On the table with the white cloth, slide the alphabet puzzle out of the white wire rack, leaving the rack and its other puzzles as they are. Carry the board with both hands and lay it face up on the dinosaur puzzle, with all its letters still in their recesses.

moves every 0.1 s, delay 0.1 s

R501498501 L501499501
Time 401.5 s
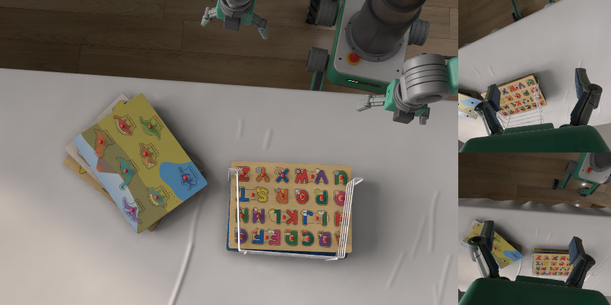C577 R504785387500600500598500478116e562678421 L588786338500600500598500478116e671719351

B500498500
B500492502
L501498501 B500483504
B500474505
B500466506
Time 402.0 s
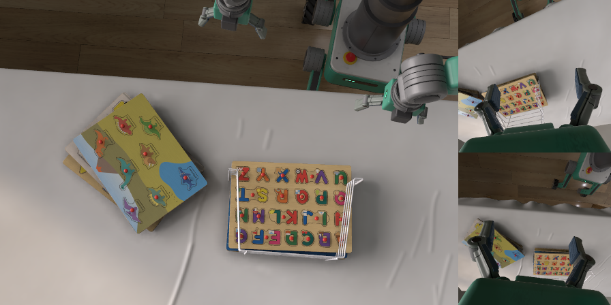C577 R502784387500600500598501479116e559678422 L586786339500600500598500479116e668719352

B500458508
B500452510
B501447511
B501442512
B501438513
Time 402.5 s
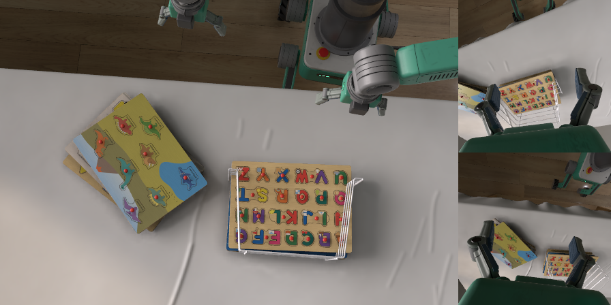C577 R477784388500600500598500482116e536678424 L563786343500600500598500482116e647720359

B501435513
B501432513
B500430514
B500430514
B501431514
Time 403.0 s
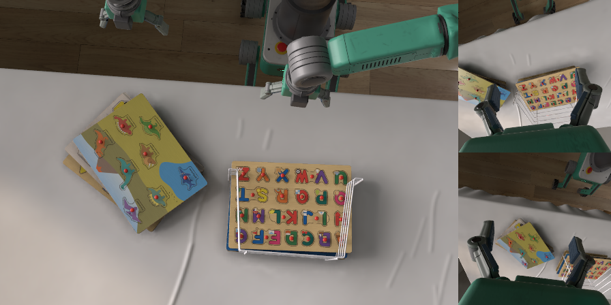C577 R441784388500600500599500488116e495678427 L530786348500600500599500488116e611719369

B501432514
B501435513
B501440512
B501445511
B500450510
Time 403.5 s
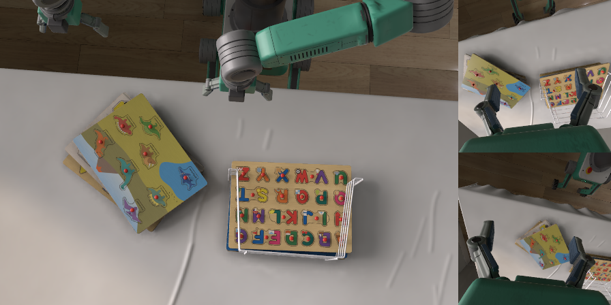C577 R413785386501600500600499492116e469678428 L503786350501600500600499492116e586719374

B500456509
B500463507
B500471506
B500479504
B500488502
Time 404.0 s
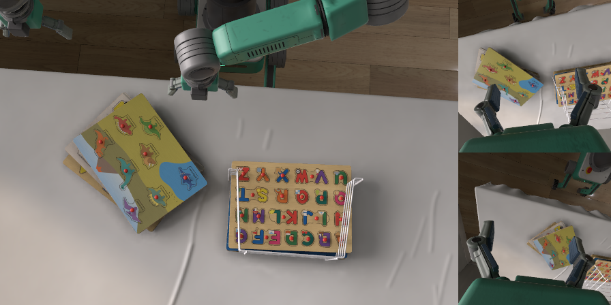C577 R394785384501600500600499495116e448678428 L485786350501600500600499495116e568719377

hold
hold
hold
hold
hold
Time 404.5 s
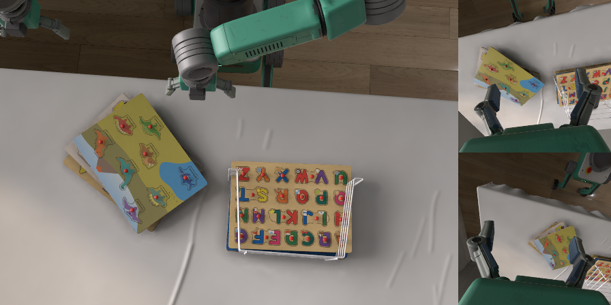C577 R394784384500600500600500495116e446678428 L485786350500600500600500495116e565719378

hold
hold
hold
hold
hold
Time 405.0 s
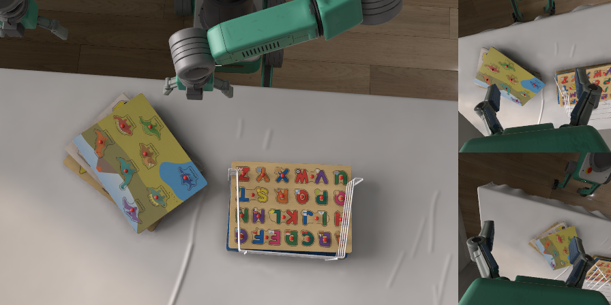C577 R393785384500600500600500495116e444678428 L484786351500600500600500495116e564719378

R505500497498497500460 L504499502497502499460
R510503493497493500460 L509499502493504498460
R519506487494488501460 L517501501487508496460
R529510480491482502500 L525504498481512494500
R540515475488475503500 L535508494476517492460
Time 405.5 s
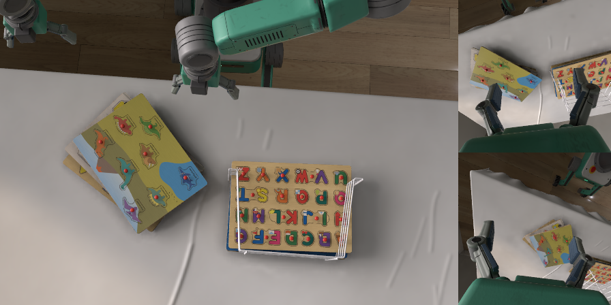C577 R399787379500600494600501509114e443677429 L489787350504599485599494487104e566716379

R548518472486470504460 L543512489473520489460
R553519474485467506460 L548515484473522487460
R554520477485466507460 L549516482475523487460
R554519478484466507460 L549517483477523486482
R554518478483467507460 L548518483478524485500
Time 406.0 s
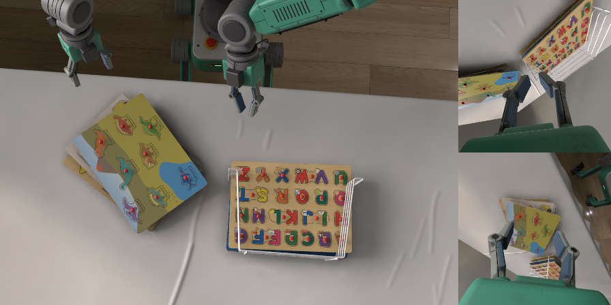C577 R428799364501594466573522565048e433676427 L516797342508576435580456458016e580705386

R555518478482467507500 L547520484480525485500e527509497
R555518477481467507500 L547522486481526486500e533518494
R556517475479469506500e482531455 L546525488481527486500e538524493
R555517474477471505500 L544526489482527486500e541529494
R554519472476472504500 L543527489482527487500
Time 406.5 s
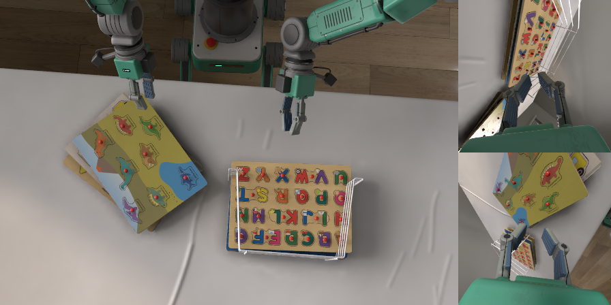C577 R455809352515580442528553580031e425686412 L539809335489551415544426449015e594712384

R554522471475473503500 L543528489482528488500
R552526472474476502500 L542529490482527488500
R549528475474478502500e520562457 L541529492484526488500
R542529481475481502500e522561465 L537526494487524489500
R534527487478484502500e522556474 L532521496490521490500
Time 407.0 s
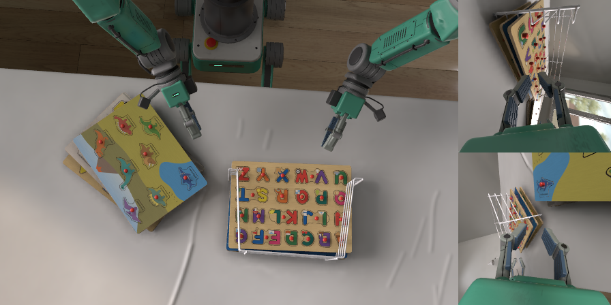C577 R483823337542550424492585552031e432712388 L563825329455531416502407464015e617729385

R526523493482488501500 L525516499492517492500
R518518496486491501500 L518512500495513493500
R512513499490494501500 L511508500497509495500
R507508501494496500500 L506503500498506497500
L503500501
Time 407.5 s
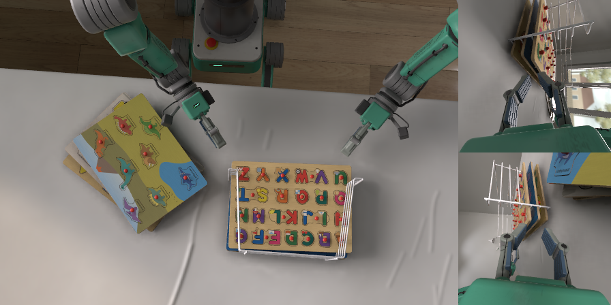C577 R495833333555530422483595525031e442734379 L574834328439529427482404477015e624736387

R500500501
hold
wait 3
R499498501
R498497501 L498497501
L497496501
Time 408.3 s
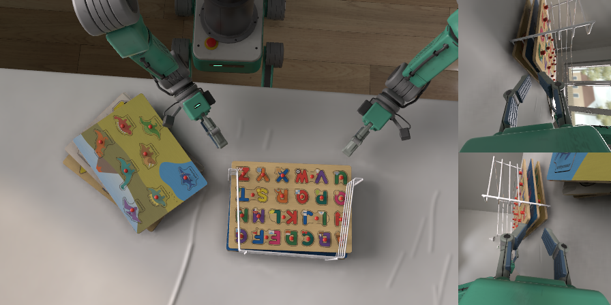C577 R495834333556529422483596524031e443736379 L575834328438530427481404477015e624737387

R498498502
hold
hold
hold
L498499498
L497500494
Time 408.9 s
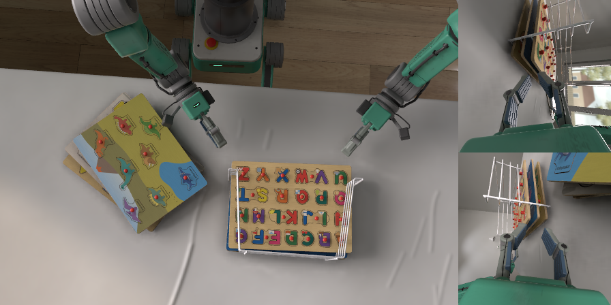C577 R495833334556529422483596524031e442736379 L574834328438529427481404477015e624736387

L497499489
L498498485e496505496
L499498483
L499498484
L498498488
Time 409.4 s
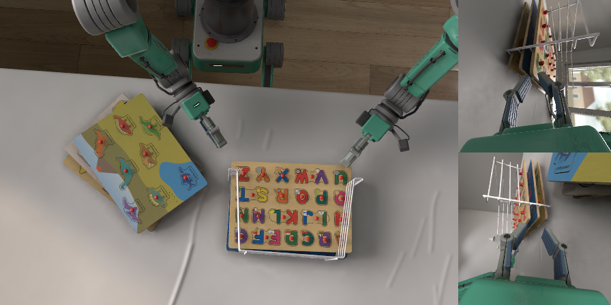C577 R495834334556529422483596524031e442736379 L573834319438529427481404477016e621738385

L499498491
L499498496
hold
L499498501
hold
L499498501500500500485
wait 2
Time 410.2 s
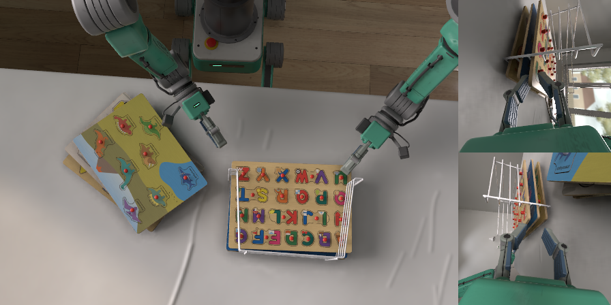C577 R495834333556529422483596524031e442736379 L573834317438530427481404477015e620738384

hold
hold
hold
hold
R500498500 L500498505
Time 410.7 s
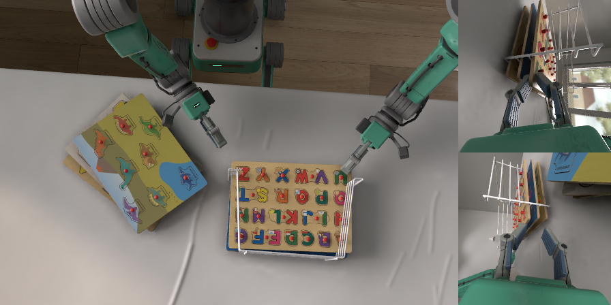C577 R495834333556529422483596524031e442736379 L573834317438529427481404477007e620738384

R502498499 L500498512
R505498499 L500498522
R506498498 L500498530
R508499497 L501498536
R509499497 L501498538e515498511
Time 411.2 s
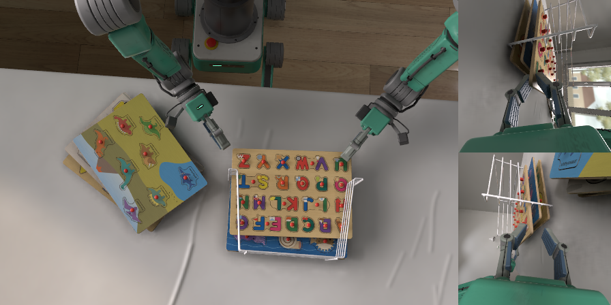C577 R497833332556529422483596524031e444736379 L574834327438529427481404477007e623737386

R509499497e501504499 L501498539
R509498497e496505498 L501498539
R508498497e493507497 L500498534
R506498497e494508497 L500498527
R504499498 L499498518
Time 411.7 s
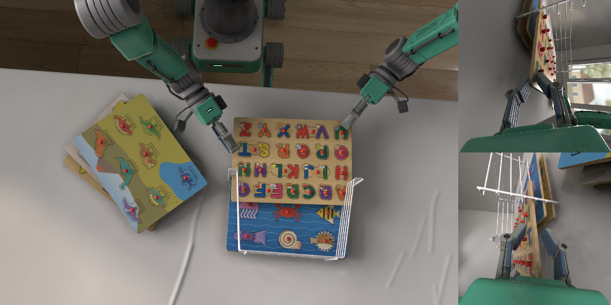C577 R503834330556529422483596524031e443738378 L575834346438529427481404477007e630736392

R502499499 L499498511
hold
R500498501 L499498502
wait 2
R499498501500500500469
hold
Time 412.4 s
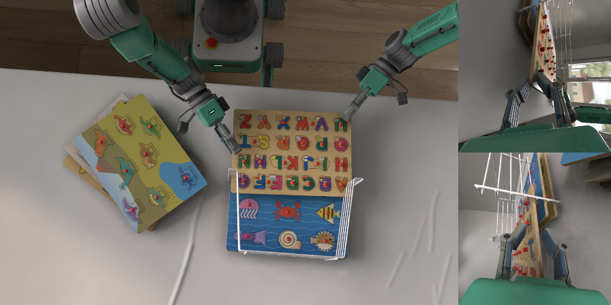C577 R504834329556529422483596524031e443739378 L575834350438529427481404477007e632736393

hold
hold
hold
hold
hold
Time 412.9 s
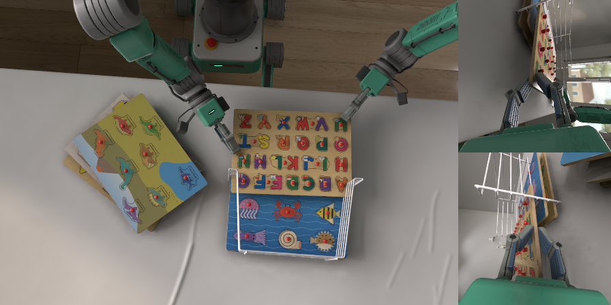C577 R504834329556529422483596524007e443739378 L575834350438529427482404477007e632736393

hold
L500498501500500499523
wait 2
L499499501
hold
L499498501
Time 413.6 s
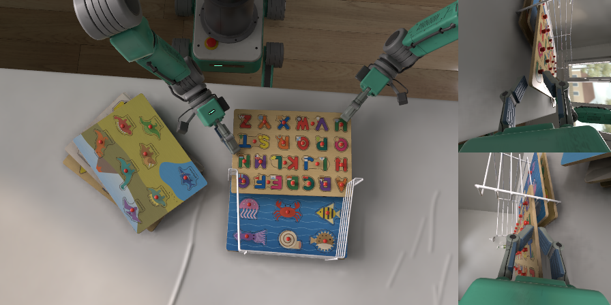C577 R504834329556529422483596524007e443739378 L575834350438530427481405477031e632736393

L500498497
L503498490
L504498479
L504498468
L501498463
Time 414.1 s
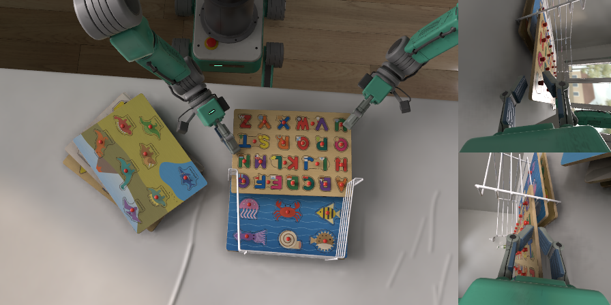C577 R504834329556529422483596524007e443739378 L576834343438530427481405477031e631736392

L497498462
L494498469
L493498479
L495498490
hold
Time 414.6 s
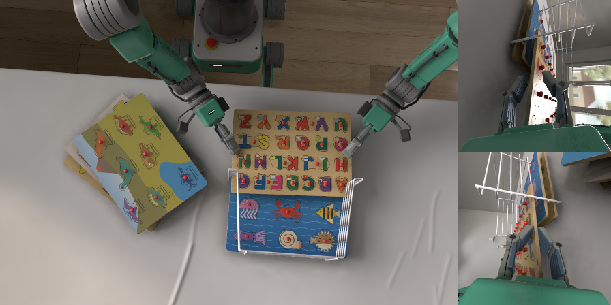C577 R504834329556529422483596524007e443739378 L575834327438530428481405477031e624736387

L499498501
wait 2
L499498501499500500469
hold
L499498501500500500500
hold
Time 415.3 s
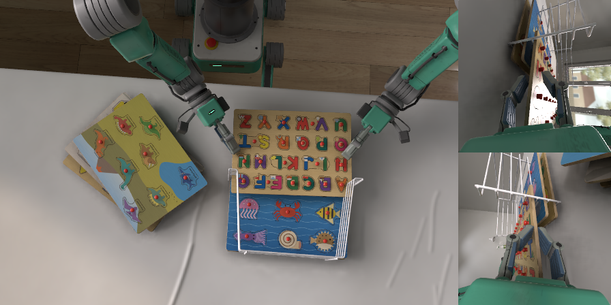C577 R504834329556529422483596524007e443739378 L574834326438529427481404478011e623737386

hold
hold
R500498502 L500498503
R500498505 L500498505
R500498509 L500498509e505502503
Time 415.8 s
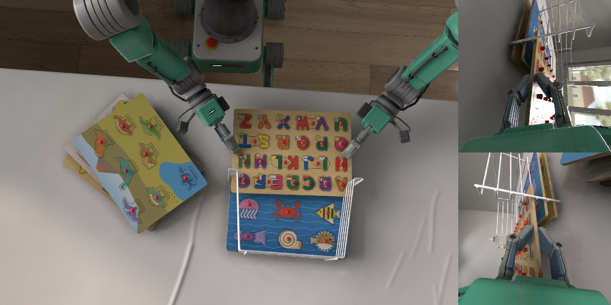C577 R504834330556529422483596524007e443739378 L574834327438529427481404478007e624737387

R500498514 L500498514
R500498520 L500498520
R500498526 L500498526
R496497530 L496496530
R490494533e496497500 L490493533
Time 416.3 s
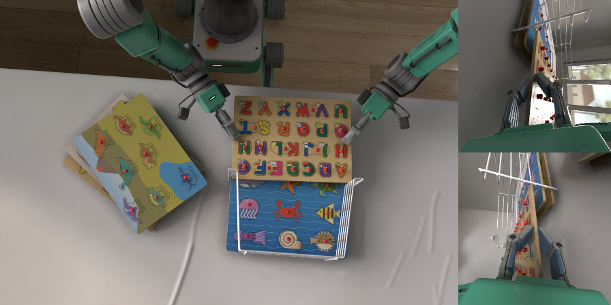C577 R504833341556529422483596524007e445737379 L574834338438529427481404477007e628736390

R477489531 L477488531
R462483524 L462483525
R451484515499499500500 L451483517500500500500
R447491507499498500500e467489501 L447490512500499500500e475505481
R447497500500497501500e464493501 L447496509500498500500e470512479
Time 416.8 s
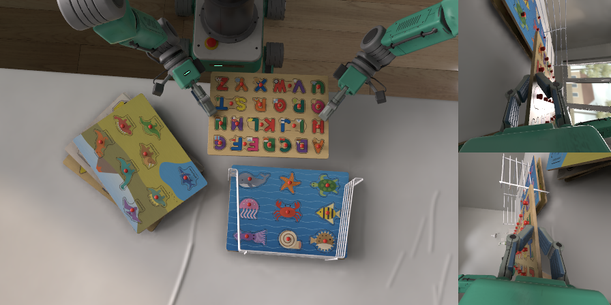C577 R487827352557529423484596524007e436732379 L557828349439529426482404477007e624733388

R447499495500497501500 L447498507500497500500e464514476
R447499491499496501500 L447498505500497500500e460515477
R447499487499495501500 L447499504500496500500e456516478
R448498484500495501500 L447499502500495500500e452515480
R449498481500495501500 L447498500500494500500e452515484
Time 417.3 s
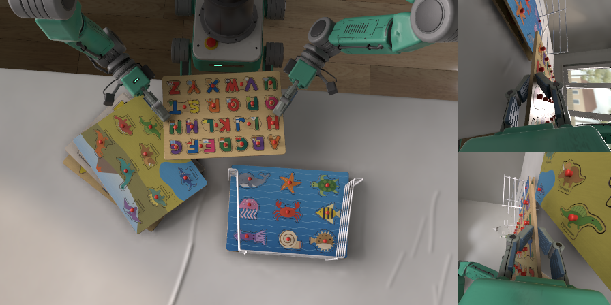C577 R455827347566529430481596521007e412727382 L526828352448530420484404475007e598743373

R450499479500494501500 L448498498500494500500e453515488
R451499476499494501500 L448498495500494500500e454513491
R452498473499495501500 L450498491500494500500e454512495
R454498472499496502500 L451498488500495500500e457511498
R457498471499497502500 L455498485500496500500e463509500
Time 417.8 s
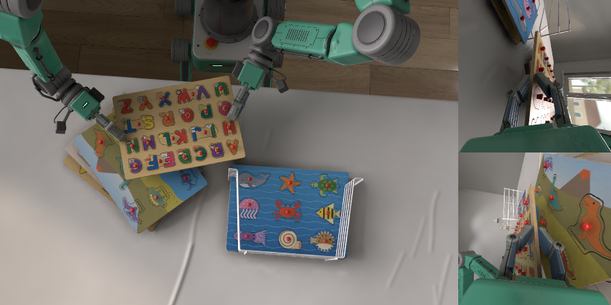C577 R431828334574529439479596519007e402729384 L501828348458530414487404473007e577749369

R463498470499498502500 L460498482500496500500e469509501
R469499472 L467499480500497500500
R476501475499501502500 L475501480
R481502479499501501500 L481502482
R486500482499501501500 L486501485500500501500
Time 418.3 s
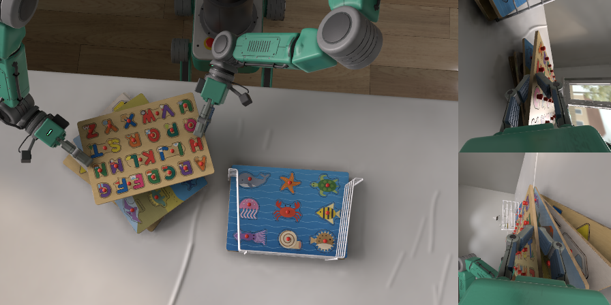C577 R413829319577529443477596517007e396737384 L482829338463530412488404473007e561753369

R491499487 L491499488
R495498492 L495498492500500500500
R498498496 L498498496
Le500503500
hold
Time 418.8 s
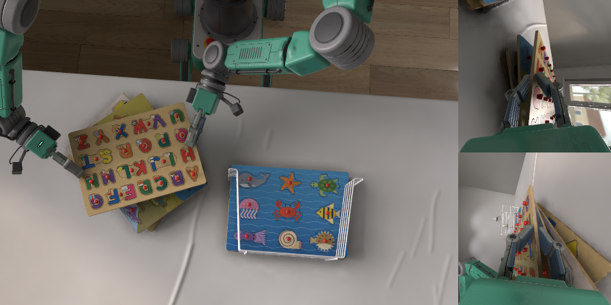C577 R409829314577529443477596517007e395742383 L477830332464529412489404473007e557755370

hold
hold
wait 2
R502497501 L503498501
R502497501500500501500
hold
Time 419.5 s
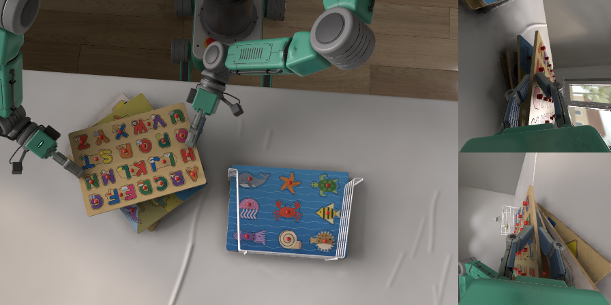C577 R409829314576529442477596517007e395741383 L478830332464529412489404473007e558755369

R501498501
hold
hold
R501502501 L501503502
R501508501 L501508502
R501511501 L501511501
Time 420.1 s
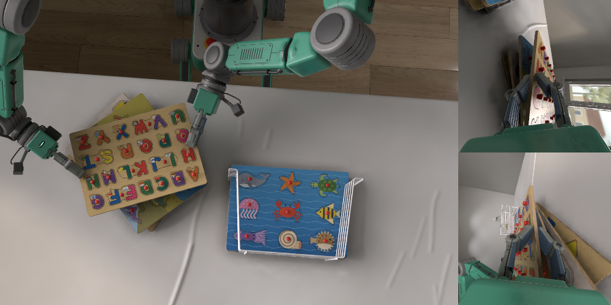C577 R410831314577529443476596517007e395742383 L478831333464529412489404473007e558755369

R500510501500500500500 L501510501
R501506501e499510499 L501507501e500510500
R501504502e501511497 L501505502
R501501501e500509498
Re499507499
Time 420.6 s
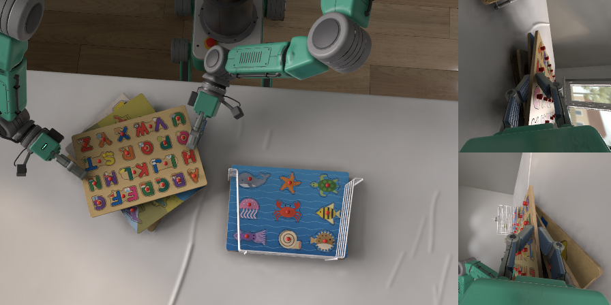C577 R410836314577529443477596517007e395747382 L478836333464529412489404473007e557760369

hold
hold
R501498501500499500510 L502499501500501500510
hold
hold
hold
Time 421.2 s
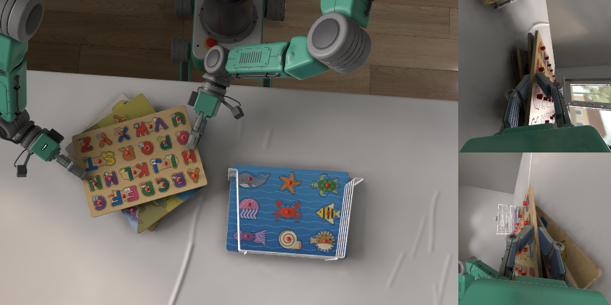C577 R410836314577528443477596517010e395748382 L478836333463529412489404473013e557761370

L501498501
R496498502 L504498504
R491498503 L509498508
R484498505 L514498512
R478497506 L518498515
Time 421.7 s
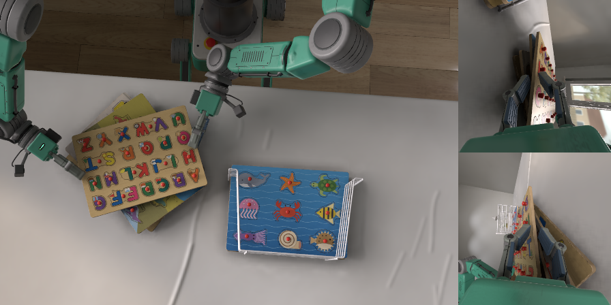C577 R407836314577529444477596517018e393749383 L480836335463529412489404473018e559760369

R473496508 L521497520
R470493510 L523493524e513498498
R470487511 L522487526
R473481512 L519482524
R479478511 L514480521
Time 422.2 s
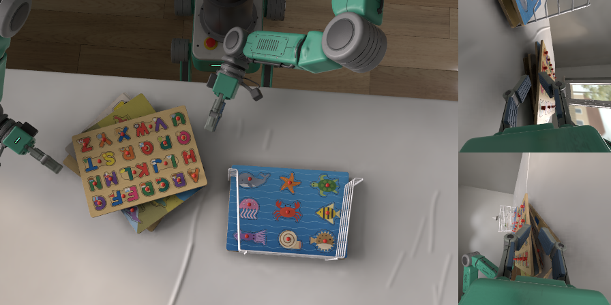C577 R392833318577529444477596517018e387749386 L490834345463529412489404473018e565757368

R484479509 L511480516500499500500
R491484506 L507485510
R496490504 L504490506e504497500
R499495502 L502495503
hold
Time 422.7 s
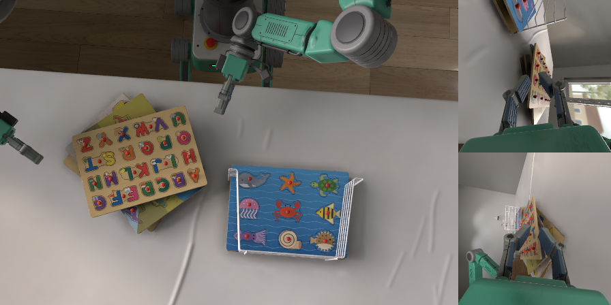C577 R384825322577529444477596517018e383743389 L495825353464530412489404473018e568751369

hold
hold
hold
hold
hold
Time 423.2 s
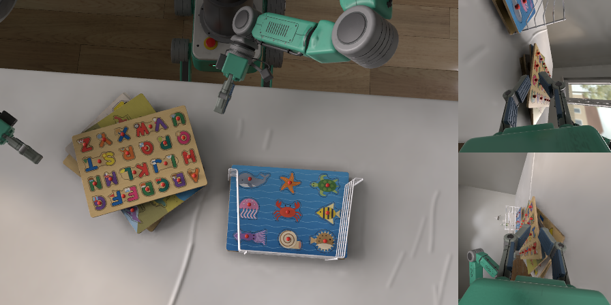C577 R384825322577529444477596517018e383743389 L495825353464530412489404473018e568751369

hold
hold
hold
hold
hold
